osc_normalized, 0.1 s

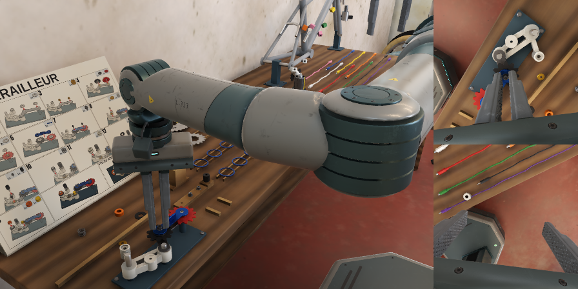R 326 -500 1009, 0 0 -100, -56 -83 0, 128. L 424 635 855, 0 0 -100, 74 67 0, 12. Base. Camera 3 1075 1323, 49 -74 -46, -83 -56 0

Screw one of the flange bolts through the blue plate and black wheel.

[0.000, 0.000, 0.000, 0.000, 0.000, 0.000, -1.00, 0.000, 0.000, -0.005, 0.000, 0.000, 0.000, 0.82, 0.000, 0.000, 0.000]
